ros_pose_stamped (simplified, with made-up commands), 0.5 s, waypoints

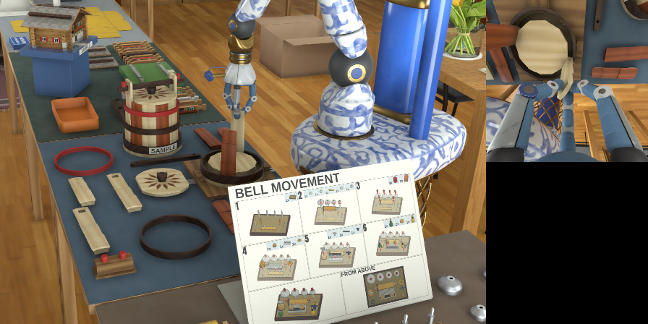R 180 -282 165, 1 1 -100, -78 -63 -1, 7, tips 0 -14 146, 7 7 144, -7 7 145. Base. Camera 1390 1041 899, -61 -65 -44, -74 67 4
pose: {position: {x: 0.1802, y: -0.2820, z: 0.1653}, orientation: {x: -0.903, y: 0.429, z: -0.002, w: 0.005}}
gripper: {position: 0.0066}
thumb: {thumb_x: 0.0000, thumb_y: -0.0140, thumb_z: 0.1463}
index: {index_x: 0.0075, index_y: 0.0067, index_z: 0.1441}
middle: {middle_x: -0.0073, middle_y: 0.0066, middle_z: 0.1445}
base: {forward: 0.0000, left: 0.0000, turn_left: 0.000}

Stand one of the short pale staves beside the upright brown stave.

pose: {position: {x: 0.1802, y: -0.2820, z: 0.1734}, orientation: {x: -0.903, y: 0.429, z: -0.002, w: 0.004}}
gripper: {position: 0.0000}
thumb: {thumb_x: 0.0000, thumb_y: -0.0034, thumb_z: 0.1414}
index: {index_x: 0.0057, index_y: -0.0018, index_z: 0.1411}
middle: {middle_x: -0.0053, middle_y: -0.0029, middle_z: 0.1404}
